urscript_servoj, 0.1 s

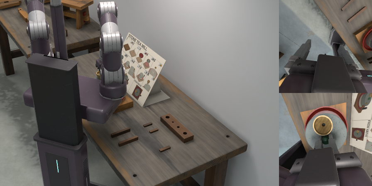R joints -30 1 43 113 16 14 -37, 323 -19 178, 11 14 -98, 79 -61 1, 23. L joints 35 -1 30 115 0 36 -35, 301 358 244, 0 0 -100, 0 -100 0, 94. Torso joints 761. Base. Camera -1483 -906 1395, 78 29 -55, 36 -93 0
servoj([-0.5287, 0.0097, 0.7547, 1.9772, 0.2724, 0.2365, -0.6450]) # right
rq_move(193) # right
servoj([0.6103, -0.0110, 0.5177, 1.9999, -0.0015, 0.6362, -0.6128]) # left
rq_move(0) # left
set_torso([0.761])
set_base([0.000, 0.000, 0.0000])

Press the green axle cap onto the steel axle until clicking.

servoj([-0.5267, 0.0161, 0.7743, 1.9667, 0.2938, 0.2210, -0.6689]) # right
rq_move(252) # right
set_base([0.000, 0.000, -0.0002])
